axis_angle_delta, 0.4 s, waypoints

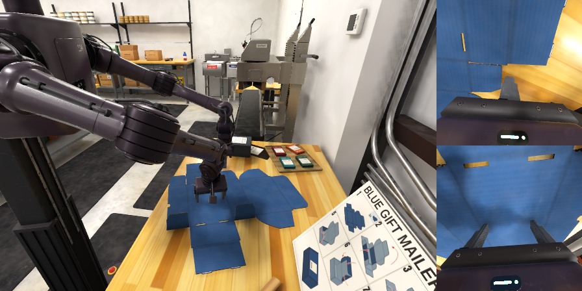R 486 -10 23, -1 35 -94, -100 -1 0, 92. L 586 212 23, 0 0 -100, -1 100 0, 0. Base. Camera 414 -658 596, 14 88 -46, 99 -16 0

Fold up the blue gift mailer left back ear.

right position: 0.0 0.1 -1.0
left position: -0.1 -1.0 -1.0; rotation: -0.11 -0.78 -0.62 0.1
base: 0.0 0.0 0.0
